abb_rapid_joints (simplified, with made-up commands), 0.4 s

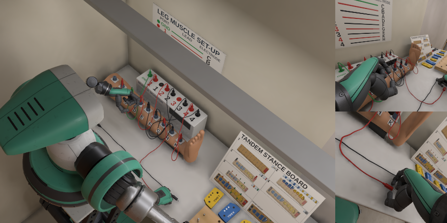R joints 34 65 -105 123 -18 -63 110, 237 -207 819, 0 1 -100, 100 -8 0, 10, tips 18 29 106, 18 65 108, 6 43 74, -10 40 66, -21 39 59. L joints -13 22 5 118 75 -63 -10, 381 134 1027, -6 -69 -72, -91 33 -24, 12, tips 17 -28 107, 17 -66 107, 7 -44 74, -10 -40 66, -22 -39 59. Torso joints 418. Base. Camera -264 -632 2420, 44 38 -81, 71 -70 6
T_ROB_R: MoveAbsJ [33.7,64.7,-104.5,122.7,-18.2,-62.9,109.7], v10, fine, tool0;
T_ROB_R: g_MoveTo 10.2;
T_ROB_R: Set_thumb [17.6,29.0,106.2];
T_ROB_R: Set_index [17.5,65.0,108.2];
T_ROB_R: Set_middle [5.8,43.5,73.8];
T_ROB_R: Set_ring [-9.8,40.0,66.1];
T_ROB_R: Set_little [-21.4,38.7,59.3];
T_ROB_L: MoveAbsJ [-12.5,22.5,5.3,118.0,74.7,-63.3,-10.2], v10, fine, tool0;
T_ROB_L: g_MoveTo 11.8;
T_ROB_L: Set_thumb [17.4,-28.1,106.9];
T_ROB_L: Set_index [17.4,-66.0,107.4];
T_ROB_L: Set_middle [6.6,-43.8,73.6];
T_ROB_L: Set_ring [-9.8,-40.1,66.1];
T_ROB_L: Set_little [-21.6,-39.0,59.4];
Set_torso [417.5];
Set_base [0.0,0.0,0.0];

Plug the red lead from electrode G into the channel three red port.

T_ROB_R: MoveAbsJ [33.7,64.3,-104.7,122.2,-18.3,-62.7,110.0], v10, fine, tool0;
T_ROB_R: g_MoveTo 1.8;
T_ROB_R: Set_thumb [17.6,33.5,106.2];
T_ROB_R: Set_index [18.6,56.2,107.6];
T_ROB_R: Set_middle [5.7,43.3,73.4];
T_ROB_R: Set_ring [-10.2,39.8,65.6];
T_ROB_R: Set_little [-21.2,38.7,59.3];
T_ROB_L: g_MoveTo 12.1;
T_ROB_L: Set_thumb [17.4,-28.0,106.9];
T_ROB_L: Set_index [16.8,-66.6,107.4];
T_ROB_L: Set_middle [6.6,-43.9,73.8];
T_ROB_L: Set_ring [-9.8,-40.0,65.7];
T_ROB_L: Set_little [-21.4,-39.0,58.7];
